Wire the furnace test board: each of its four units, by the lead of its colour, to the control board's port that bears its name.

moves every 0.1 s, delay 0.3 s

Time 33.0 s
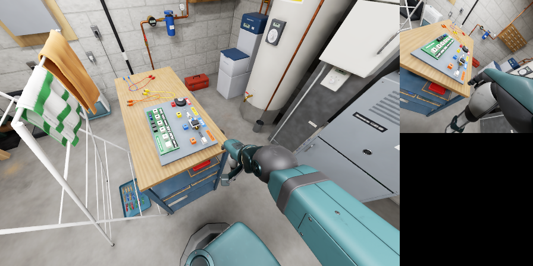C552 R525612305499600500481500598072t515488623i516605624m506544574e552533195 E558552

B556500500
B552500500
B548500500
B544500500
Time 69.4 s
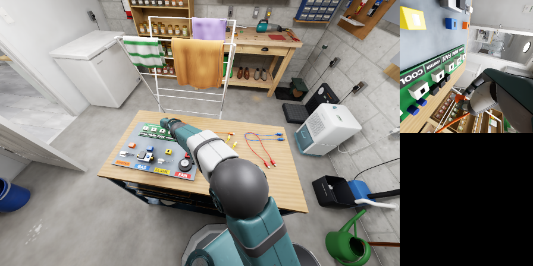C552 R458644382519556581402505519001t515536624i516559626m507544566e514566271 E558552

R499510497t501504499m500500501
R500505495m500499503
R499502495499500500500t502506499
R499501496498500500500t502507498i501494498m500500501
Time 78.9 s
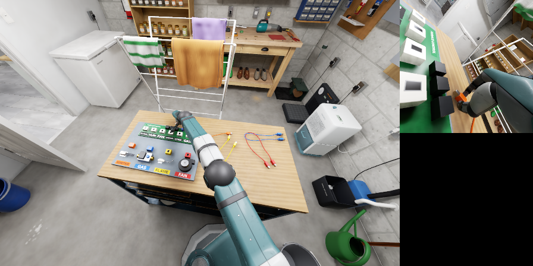C552 R464668405503596526447479582003t516534623i516560624m507543570e515606290 E558552

Rm500500497
R500497500t500504499i500496499m500500497
R500482500m500501498
R500465499501500500500
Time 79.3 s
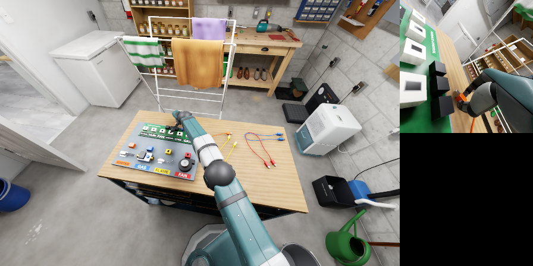C552 R464668405503596526447479582002t515534623i516559624m507543566e515606290 E558552

R499449498502498499500t501505499m500501499
R498443496504496497500
R497446493507493495500
R496454489511489492500i501496499
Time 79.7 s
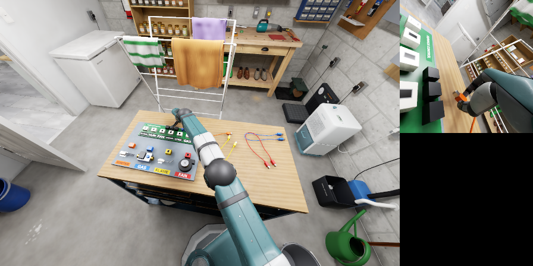C552 R464658405502596527447478582002t515534623i516559624m507544563e516599288 E558552

R495473485514485487500
R493491482516483484500
R492502481518483483500
R492503481519483483500
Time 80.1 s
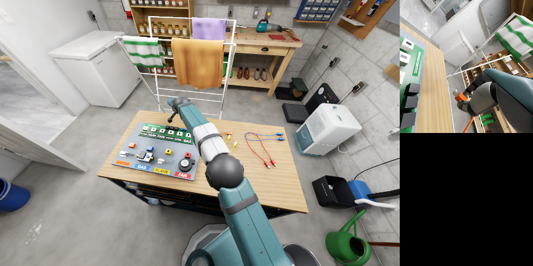C552 R463639403506593537437475574002t516535623i516559624m507545563e516585284 E558552

R494502481520484482500
R493503481520485482500
R493503481520486481500
R494506482520487481500
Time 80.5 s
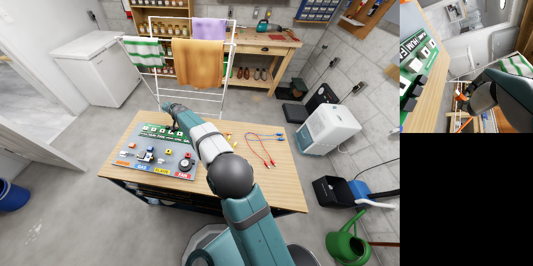C552 R460637396514577562416476549002t516535623i516559624m507545563e516573277 E558552

R494517484519488483500
R495531486516490484500
R497539490511493488500
R498537494506496493500
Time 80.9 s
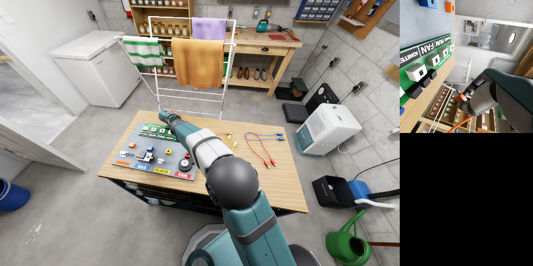C552 R458637389516551585403490524002t516535623i516559624m507545563e515567272 E558552

R499530497503498497500
R499522498
R499511496498500500500
R499503492494500501500
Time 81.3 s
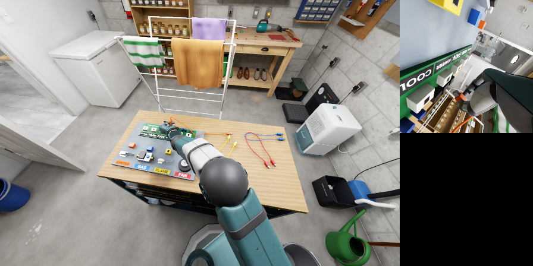C552 R456650385514532594401504513002t516535623i516559624m507545563e512573274 E558552

R499499491488502502500
R498498492483503502500
R498497495482504502500
R499496496485505503500
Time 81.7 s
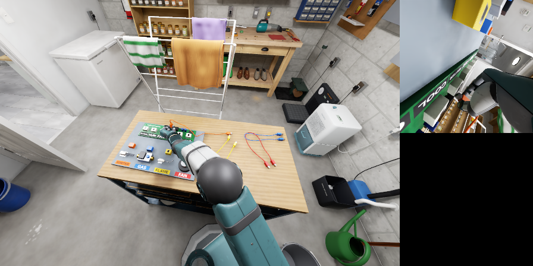C552 R455656383514534593401505513002t515535623i516559624m507545563e510575275 E558552

R500498497491503502500
R500498499
R500496502
R500493504500500500500
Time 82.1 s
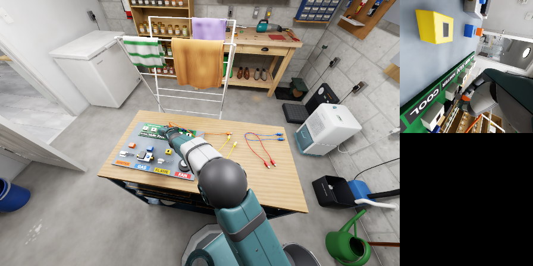C552 R455656380517555582402505517002t515535623i516559624m507545563e511571273 E558552

R500489503
R500486501
R500490500
hold
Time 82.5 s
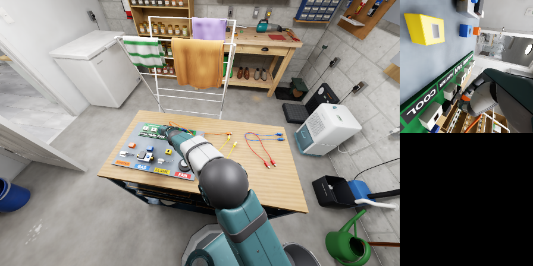C552 R455654381518558580402506518002t516535623i516559624m507545563e512570273 E558552

R501500500
hold
hold
R500500500
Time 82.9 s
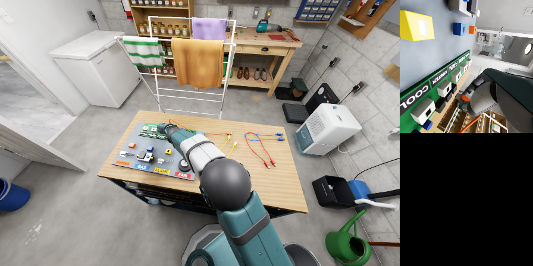C552 R455651381518558580402505518002t516535623i516559624m507545563e512569272 E558552

R500501502503499500500
R502503504508498499500
R503508505511497498500
R502513505510497498500
R501514504507498499500
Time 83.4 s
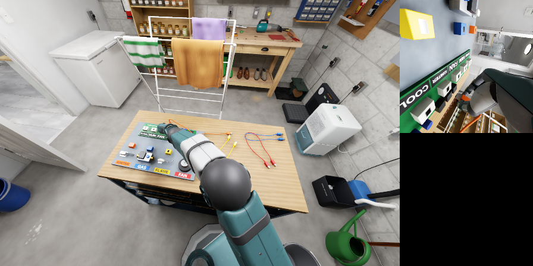C552 R455651382518556581402505518002t516535623i516559624m507545563e512569272 E558552

R501514501
R500509498500500500500
R499505493497500500500
R498502492492501501500
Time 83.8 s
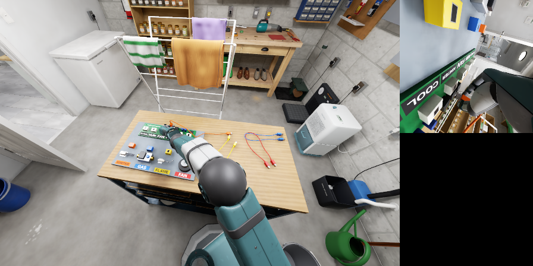C552 R456655384516545588401505515002t516535623i516559624m507545563e511573275 E558552

R498499494488503502500
R499497496489504502500
R500498498494502501500
R500497500498501501500
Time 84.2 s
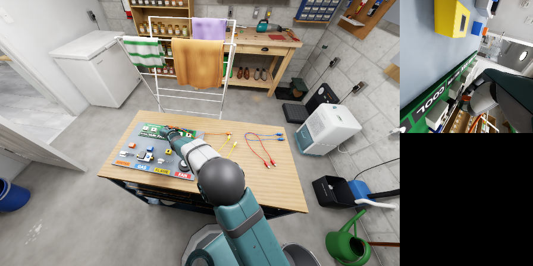C552 R455658382516548586401506516002t515535623i516559624m507545563e511573274 E558552

R500495503
R500490504
R501487502
R501488500
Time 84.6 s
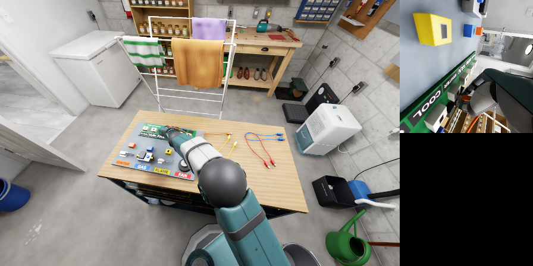C552 R455657381518557580402505518002t515535623i516559624m507545563e511572274 E558552

hold
R500498500
hold
R500499500500500500500
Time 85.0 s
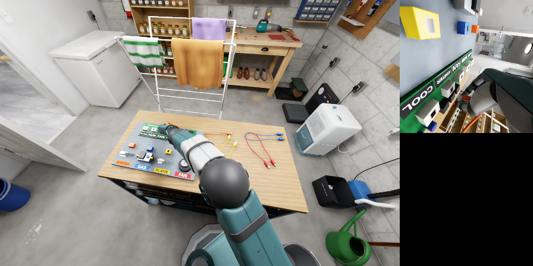C552 R455653382518557580402505519002t516535623i516559624m507545563e512570273 E558552

R500489500499501501500
R500472502498502503500
R502468505494506508500
R504479509489513515500t502505498i500496499
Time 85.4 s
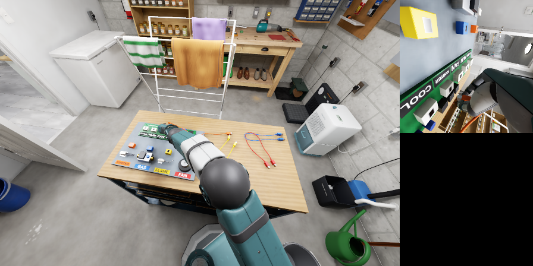C552 R455651382518558579402505519002t516535623i516559624m507545563e512569272 E558552

R504494512485517520500
R504501513484519522500
R505503513485519522500
R506503513485520522500t500504499
